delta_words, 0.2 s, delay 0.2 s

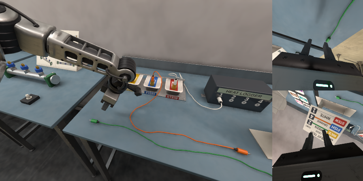R 505 81 -154, 62 42 66, -71 66 25, 32. L -128 339 345, -46 87 19, -21 10 -97, 40. Base. Head 17 38. Camera 423, 0 61 79, 100 0 0

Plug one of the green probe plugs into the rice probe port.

R right 0 L left 27 down 11 near 42 tipnear 3 cw 1 tipleft 11 B500500500
